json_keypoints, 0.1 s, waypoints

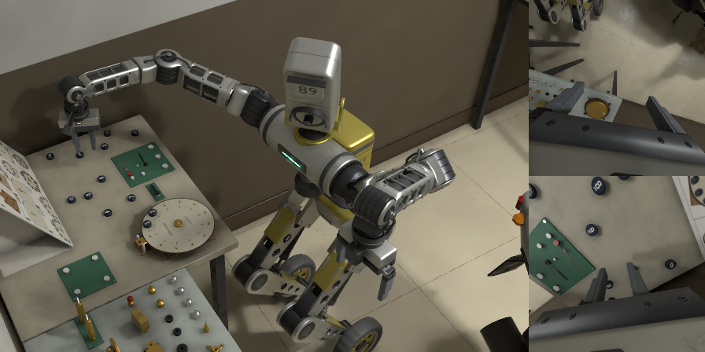R 478 -505 78, -1 1 -100, 86 -52 -1, 35. L 325 466 334, 0 0 -100, 0 100 0, 110. Base. Camera 1021 1009 1469, -45 -55 -70, -78 62 1
{"right": {"points": [478.8, -506.5, 198.4, 454.6, -491.1, 78.7, 501.8, -519.6, 78.1]}, "left": {"points": [324.6, 466.2, 454.2, 324.7, 531.1, 334.1, 325.0, 401.1, 334.2]}, "base": [0.0, 0.0, 0.000]}

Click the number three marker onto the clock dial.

{"right": {"points": [482.1, -535.3, 187.3, 457.1, -523.6, 67.3, 506.6, -547.8, 67.3]}, "left": {"points": [324.7, 466.0, 454.1, 324.8, 531.0, 334.1, 325.0, 401.0, 334.1]}}
